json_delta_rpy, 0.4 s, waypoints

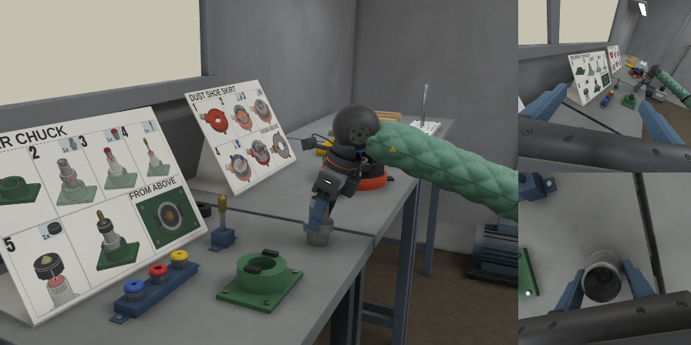R 536 -551 55, 31 1 -95, 5 -100 0, 56. L 579 239 354, 42 -90 -14, -91 -42 3, 110. Base. Camera 169 312 429, 49 -82 -28, -86 -51 0

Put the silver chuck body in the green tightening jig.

{"right": {"position": {"x": 0.5, "y": 8.1, "z": 27.6}, "rotation": {"roll": 0.0, "pitch": 0.0, "yaw": -0.1}, "grip": 0.42}, "left": {"position": {"x": 0.3, "y": -1.4, "z": 0.0}}}
